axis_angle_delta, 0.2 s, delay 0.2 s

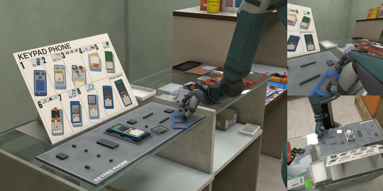R 531 -154 14, 58 27 -77, 48 -87 5, 15, tips 17 26 106, 17 68 107, 6 43 74. Camera 74 1033 534, 43 -84 -33, -89 -45 -1

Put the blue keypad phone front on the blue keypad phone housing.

position: 0.2 0.1 -1.1; rotation: 0.79 -0.44 0.42 0.1; gripper: 1.5; thumb: 0.0 0.0 0.0; index: 0.0 0.0 0.0; middle: 0.0 0.0 -0.1
